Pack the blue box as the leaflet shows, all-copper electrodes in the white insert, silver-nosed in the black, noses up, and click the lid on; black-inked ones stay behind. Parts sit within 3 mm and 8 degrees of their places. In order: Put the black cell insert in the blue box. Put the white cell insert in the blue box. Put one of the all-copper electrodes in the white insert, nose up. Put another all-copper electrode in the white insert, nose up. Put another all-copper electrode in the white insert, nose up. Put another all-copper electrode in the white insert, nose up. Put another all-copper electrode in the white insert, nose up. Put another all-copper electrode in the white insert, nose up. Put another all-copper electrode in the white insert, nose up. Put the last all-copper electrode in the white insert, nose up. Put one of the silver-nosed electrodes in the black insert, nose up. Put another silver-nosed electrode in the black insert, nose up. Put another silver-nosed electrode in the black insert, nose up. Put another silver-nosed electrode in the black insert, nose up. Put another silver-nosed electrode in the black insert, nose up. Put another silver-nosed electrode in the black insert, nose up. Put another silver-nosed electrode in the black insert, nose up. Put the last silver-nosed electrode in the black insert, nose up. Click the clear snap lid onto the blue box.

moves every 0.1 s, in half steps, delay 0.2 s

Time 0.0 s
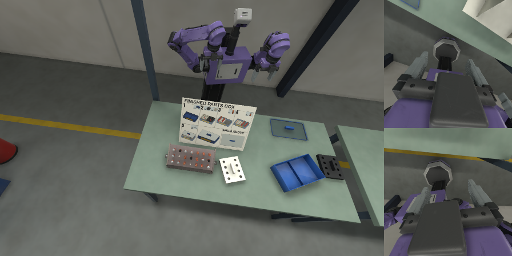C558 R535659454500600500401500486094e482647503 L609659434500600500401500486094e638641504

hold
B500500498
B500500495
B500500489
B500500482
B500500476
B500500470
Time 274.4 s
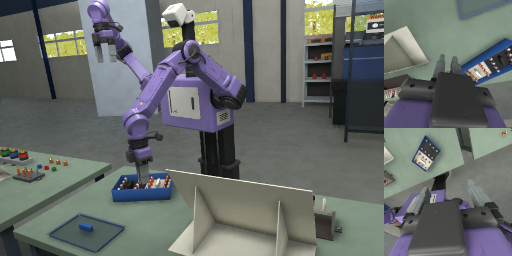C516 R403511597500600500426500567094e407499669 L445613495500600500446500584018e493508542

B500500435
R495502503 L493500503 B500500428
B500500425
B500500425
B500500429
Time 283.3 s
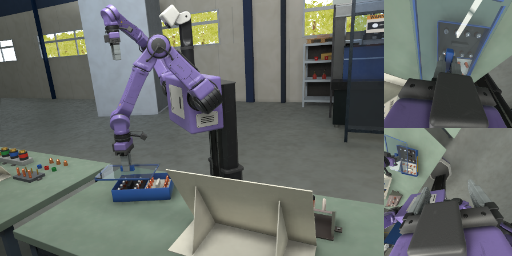C516 R402512646500600500464500593094e438499709 L424623550500600499511501599015e469498561

L544522528
L524522516
L511516508
L503510505
hold
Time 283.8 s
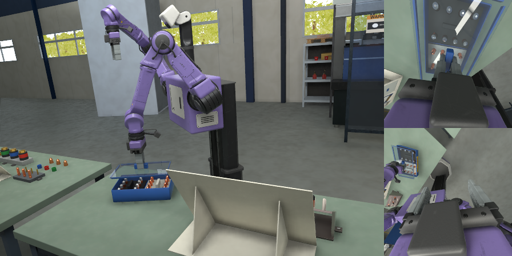C516 R402512646500600500464500593094e438499709 L433626556501600500505500600015e470497563

hold
hold
hold
L502514498
L505528497502500502500
L505544497
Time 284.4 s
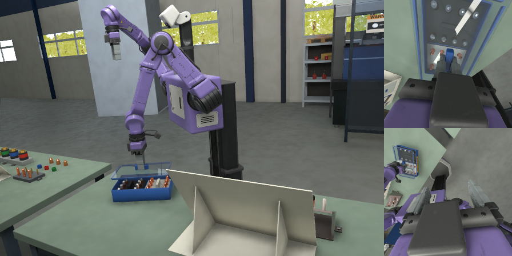C516 R402512646500600500464500593094e438499709 L433628556501600500505500600015e470497563

L502552498
L502550500
L500542500
L500530500
L500522500
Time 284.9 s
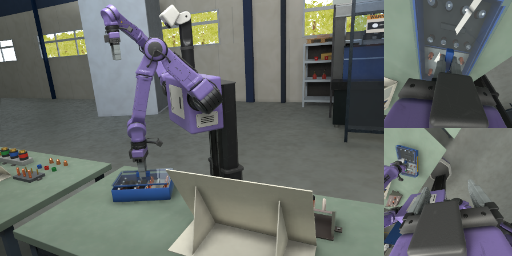C516 R402512646500600500464500593094e438499709 L434637556500600500505500600015e462503560

L502514500
L502508500500500500500
hold
hold
hold
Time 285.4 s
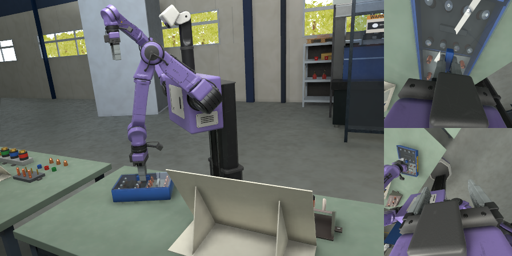C516 R402512646500600500464500593094e438499709 L433640556499600500506500600015e460505560

hold
L502504500
L502510500
L502514500
L502518500
hold
L502520500
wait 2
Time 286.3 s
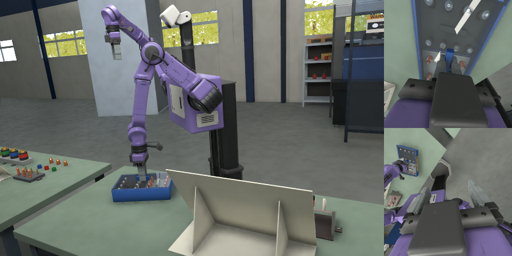C516 R402511646500600500464500593094e438499709 L433640556499600500506500600015e459506560

hold
L504518501
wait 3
L504514501
hold
L504512501
L504510501
L504508501
hold
L504506501
hold
hold
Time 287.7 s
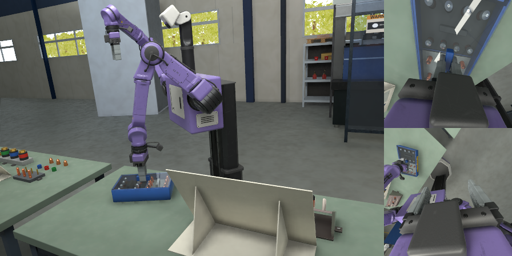C516 R402511646500600500464500593094e438499709 L433640556499600500506500600015e459506560

hold
L502500500500500500500
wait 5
L504498501500500498500
hold
L504496501
hold
hold
hold
hold
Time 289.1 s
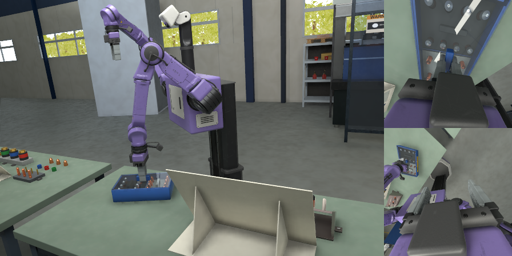C516 R402512646500600500464500593094e438499709 L433640556499600500506500600015e460506560

L502498500500500500500
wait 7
L502500500500500500518
hold
hold
hold
L500496500
L500484500500500498500
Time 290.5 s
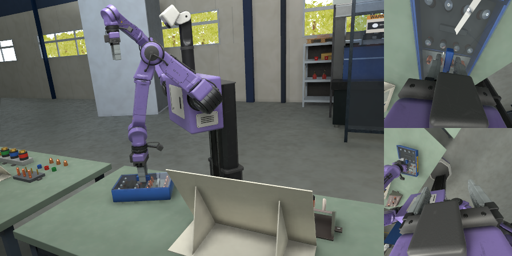C516 R402511646500600500464500593094e438499709 L433640556499600500506500600033e460506560

L502466500
L502440498
L502418498
L504394499
L510380500500500500505
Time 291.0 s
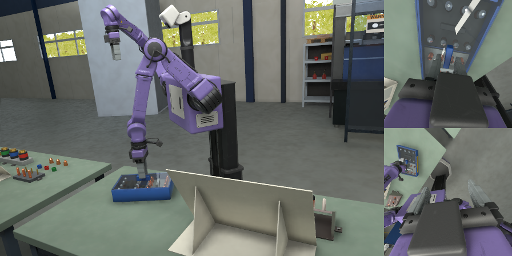C516 R402512646500600500464500593094e438499709 L434632556500600500506500600033e466500561

L516376501
L526382502500500498516e621446470
L538404502e612464391
L544432501500500498515e597488336
L539468496e564504359
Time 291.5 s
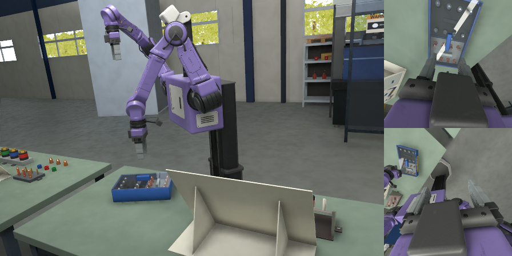C516 R402512647500600500464500593094e438499709 L439607557500600500506500600067e489488558

L529492495e535510415
L517504497
L508504503
hold
hold
